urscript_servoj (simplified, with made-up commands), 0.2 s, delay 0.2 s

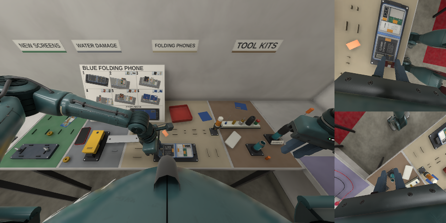R joints 101 102 -92 137 -84 98 -118, 258 -379 1029, 0 1 -100, 45 90 1, 21. L joints 88 30 -114 119 75 -53 2, 337 33 873, 0 -28 -96, -100 1 0, 26. Torso joints 428. Base. Head 0 46. Camera 110 0 1357, 69 0 -72, 0 -100 0
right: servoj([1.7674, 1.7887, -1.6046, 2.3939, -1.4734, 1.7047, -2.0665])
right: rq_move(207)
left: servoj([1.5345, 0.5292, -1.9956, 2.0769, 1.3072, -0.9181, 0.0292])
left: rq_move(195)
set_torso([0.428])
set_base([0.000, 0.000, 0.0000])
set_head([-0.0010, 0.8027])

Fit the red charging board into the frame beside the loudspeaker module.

right: servoj([1.7684, 1.7880, -1.6035, 2.3931, -1.4717, 1.7057, -2.0662])
left: servoj([1.4845, 0.4985, -2.0002, 2.0271, 1.2708, -0.8769, 0.0306])
left: rq_move(218)
set_head([0.0009, 0.8012])
